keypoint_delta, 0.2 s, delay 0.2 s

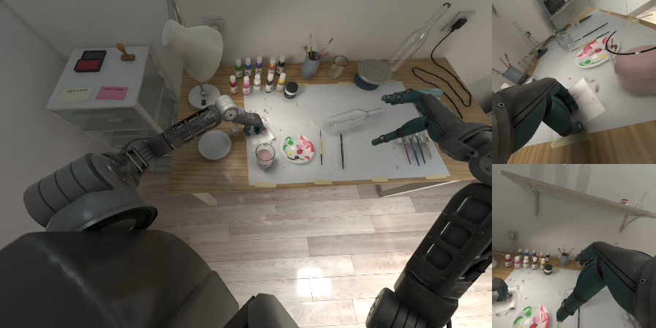R 350 351 257, -32 86 40, 28 -31 91, 96, tips 15 -12 123, 21 106 124, 4 106 125, -13 107 122. L 33 683 427, 0 100 0, -95 0 -31, 26, tips 15 -27 124, 21 -67 125, 4 -67 125, -12 -68 122. Base. Camera 699, 0 93 36, 100 0 0

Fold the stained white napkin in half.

L500504500505500502495500498t500495500i500505500m500505500r500505500 B500500500
